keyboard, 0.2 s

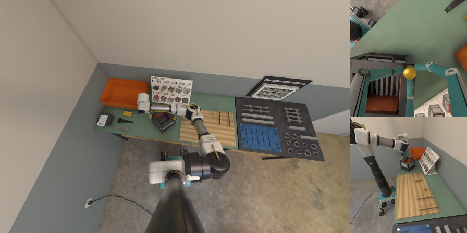R -233 1022 442, 0 100 0, -20 0 98, 23, tips 0 -16 198, 20 8 199, -12 11 199. Base. Camera 1974, 0 92 39, 100 0 0

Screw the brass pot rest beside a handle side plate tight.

> d3 f1 w1 q6 z9 index -1 2 0
